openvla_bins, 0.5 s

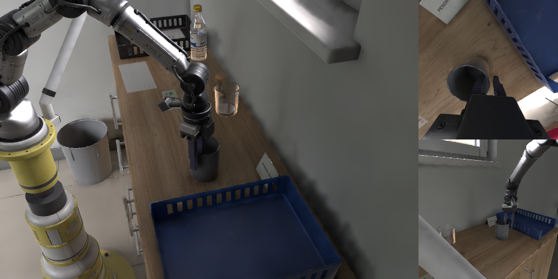R -31 56 955, 0 78 63, -49 55 -68, 22. Camera 715, 0 -78 -63

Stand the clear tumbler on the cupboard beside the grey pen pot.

128 108 112 128 128 128 70
